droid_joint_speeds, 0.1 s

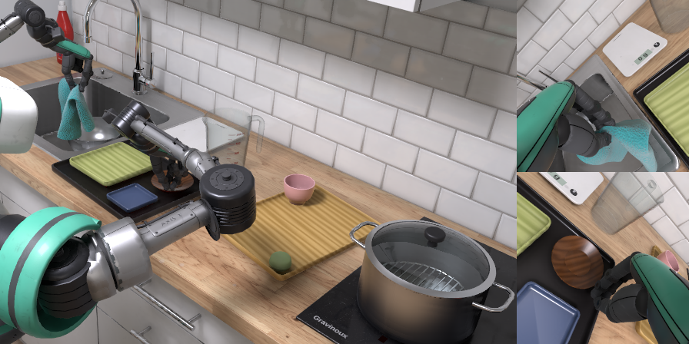R joints 116 35 -92 106 65 -93 84, 558 -88 52, -2 -6 -100, 96 -28 0, 0, tips 15 44 123, 24 52 125, 6 53 125, -10 41 61, -21 40 55. L joints 112 43 -68 69 84 -83 4, 660 247 182, -1 0 -100, -93 38 1, 2, tips 9 -34 124, 23 -49 125, 5 -54 125, -10 -43 56, -22 -42 51. Torso joints 170. Base. Camera -484 -757 779, 81 34 -48, 43 -90 8

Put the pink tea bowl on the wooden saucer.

[-0.12, 0.04, -0.06, 0.18, -0.12, 0.03, 0.16, 1.00, 0.000, 0.000, 0.000, 0.000, 0.000, 0.000, 0.000, 0.000, 0.000, 0.000, 0.000, 0.000, 0.000, 0.000, 0.000, 0.00, 0.00, 0.00, 0.00, 0.00, 0.00, 0.00, 1.00, 0.000, 0.000, 0.000, 0.000, 0.000, 0.000, 0.000, 0.000, 0.000, 0.000, 0.000, 0.000, 0.000, 0.000, 0.000, 0.000, 0.000, 0.000, 0.00]
